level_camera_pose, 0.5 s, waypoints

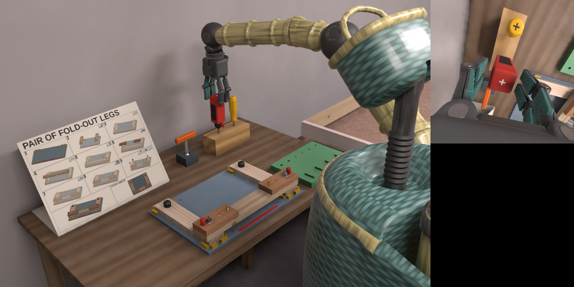R -28 641 1619, 0 100 1, 68 1 -73, 62. Camera 862, -2 46 89, 100 5 0
R493660655500600501568501427062

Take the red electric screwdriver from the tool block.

R493665655500600501568501427062
